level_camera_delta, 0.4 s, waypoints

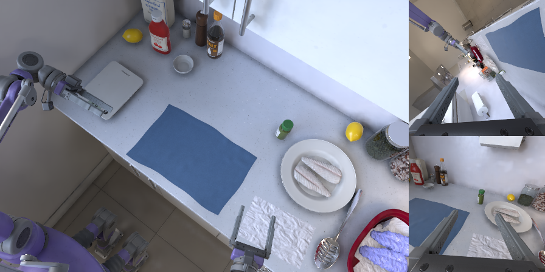R 176 917 121, 31 28 91, 95 -2 -32, 80. L -276 853 418, 86 25 -44, 4 83 55, 80. Camera 1108, 3 93 37, 100 -3 0

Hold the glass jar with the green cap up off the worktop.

R539533582499500500500 L500501501585524464500
